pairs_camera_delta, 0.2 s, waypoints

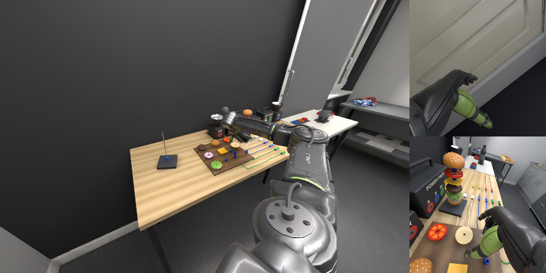R 195 19 797, -8 61 79, 97 -14 20, 56, tips 15 -2 125, 15 96 126, 6 43 74, -10 40 66, -21 39 59. L -518 58 -8, -58 -52 63, 79 -17 58, 96, tips 15 12 123, 21 -106 124, 4 -106 125, -13 -107 122, -28 -104 102. Base. Head -50 31. Camera 520, 0 -86 -52

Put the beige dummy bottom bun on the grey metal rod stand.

R: position x=+0 y=+0 z=+0 grip=+3 thumb thumb_x=+0 thumb_y=-2 thumb_z=+0 index index_x=+0 index_y=+2 index_z=+0 middle middle_x=+0 middle_y=+0 middle_z=+0 ring ring_x=+0 ring_y=+0 ring_z=+0 little little_x=+0 little_y=+0 little_z=+1 | L: position x=+0 y=+0 z=+0 rotation rx=+0.1 ry=+0.0 rz=+0.0 | base forward=+0 left=+0 turn_left=+0.0 | head pan=+0.1 tilt=+0.0
